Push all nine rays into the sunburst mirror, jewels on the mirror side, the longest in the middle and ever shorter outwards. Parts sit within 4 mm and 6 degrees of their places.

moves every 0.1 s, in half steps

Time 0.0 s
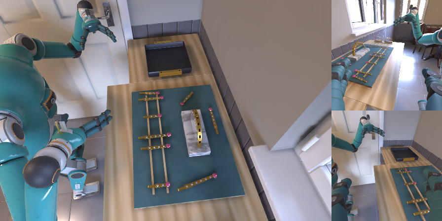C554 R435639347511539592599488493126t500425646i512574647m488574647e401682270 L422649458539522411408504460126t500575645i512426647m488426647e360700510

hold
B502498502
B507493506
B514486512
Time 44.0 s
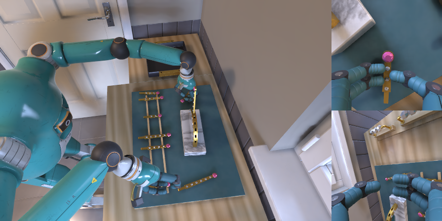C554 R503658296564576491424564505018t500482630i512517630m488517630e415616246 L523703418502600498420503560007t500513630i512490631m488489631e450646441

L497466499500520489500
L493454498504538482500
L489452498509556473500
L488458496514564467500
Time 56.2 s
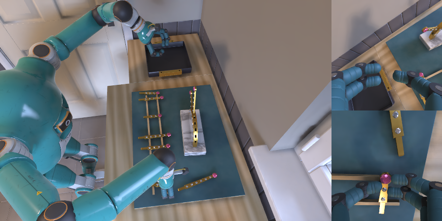C554 R498706312500600497520497402010t500484629i512515630m488508630e444623267 L499647441564577505465536414018t500518630i512483631m488483631e422636491

R500494500m500497499
R500486500t500504498i500497499
R500474500t500505498i500497499m500496498
R500468500m500495498
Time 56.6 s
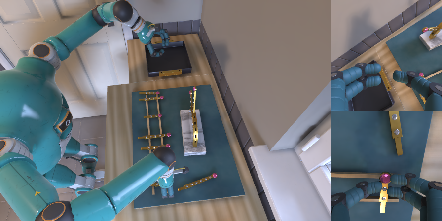C554 R498703312500600497520497402009t500484629i512514630m488508630e443622267 L499647441564577505465536414018t500518630i512483631m488483631e422636491

R500478500t500506497i500496499
hold
hold
hold
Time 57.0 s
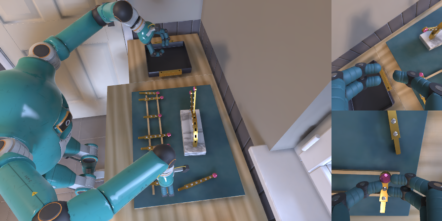C554 R498700312500600497520497402009t500484630i512514630m488508631e443621267 L499647441564577505465536414018t500518630i512483631m488483631e422636491

R501478515499494492500
R501458532500486483500
R503454554499478473500
R505462573496472465500e497468516
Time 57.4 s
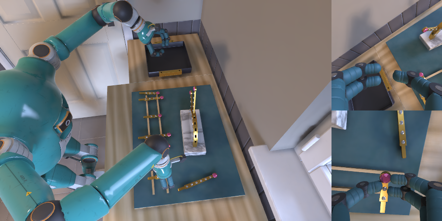C554 R499693318513599497529494405009t500484630i512514630m488507631e442618267 L499647441564577505465536414018t500518630i512483631m488483631e422636491

R505470585495470462500
R506476592492472460500
R508482593490472461500
R508486593489472464500
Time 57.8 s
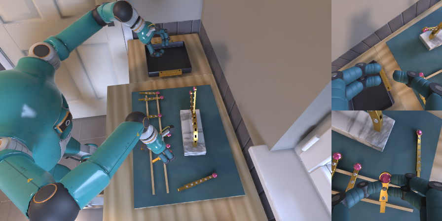C554 R501688336539592497544479413009t500484630i512514630m488507631e445613275 L499647441564577505465536414018t500518630i512483631m488483631e422636491

R508490593486474462500m500494497e530486572
R511492594486476462500e530488583
R511492596484478463500e531496591
R513496593482478462500e527500599
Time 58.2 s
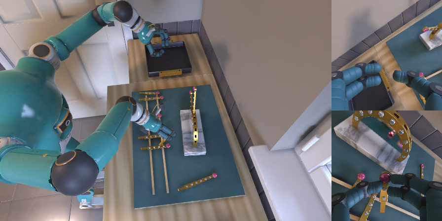C554 R504685359566575498551454427009t500484630i512514630m488507631e452611293 L499647441564577506465536414018t500518630i512483631m488483631e422636491

R514494593479480461500
R514498593477482461500m500494496
R517498594477482461500e510516609
R518500591477484461500e502522612
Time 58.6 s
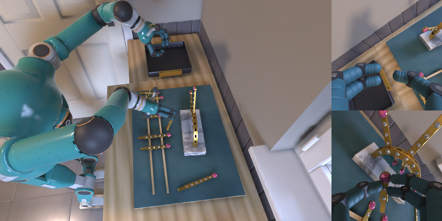C554 R508684380585552499543429444009t500484630i512514630m488507631e456613318 L499647441564577506465536414018t500518630i512483631m488483631e422636491

R520498591476486462500
R524500589473486461500e497554599
R531504585472488459500t500507496i500495498m500493496e493564592 Le502504499
R535506579472492459500t500508496e481560594
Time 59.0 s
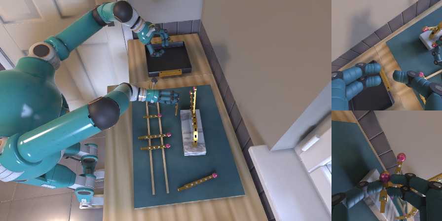C554 R513683400597524500523410464009t500484630i512513630m488507631e454624341 L499647441564577506465536414018t500518630i512483631m488483631e422637491

R539504567474494463500m500492495
R542504551475496466500e484566557
R544506527483498476500e496562525
R543508506491498486500
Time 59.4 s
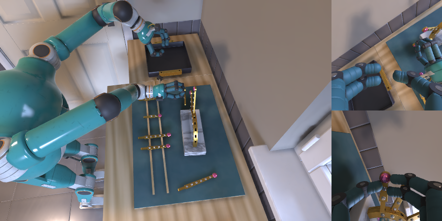C554 R522684412600500501500402481009t500484630i512513630m488507631e451638354 L499647441564577505465536414018t500518630i512483631m488483631e422637491

R528504496495498493500m500494496
Rt500506496i500497499
hold
hold
hold
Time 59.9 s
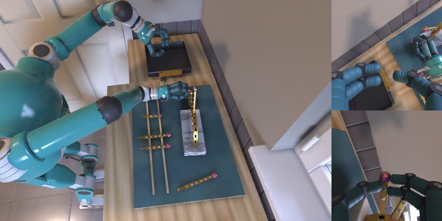C554 R526684411600497501497401483009t500484630i512513630m488507631e451640354 L499647441564577505465536414018t500518630i512483631m488483631e422636491

hold
R504500494501500502500
R506502487499498504500
R506504481
